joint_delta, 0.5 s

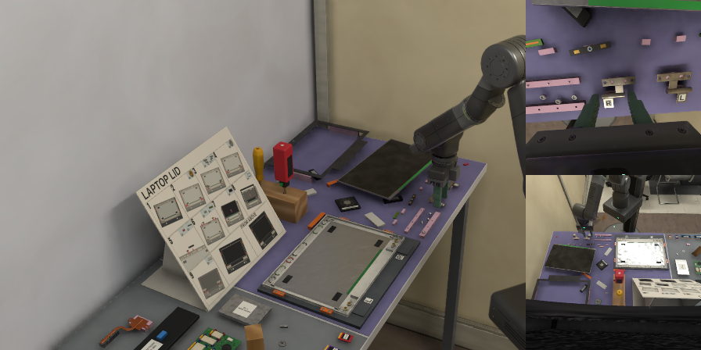R joints -15 38 95 0 47 -23, 517 54 23, 0 0 -100, 62 -79 0, 44. Torso joints 428. Base. Camera -906 1013 1142, 82 -25 -52, -33 -94 -7

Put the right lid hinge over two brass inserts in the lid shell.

R498500502495497505485
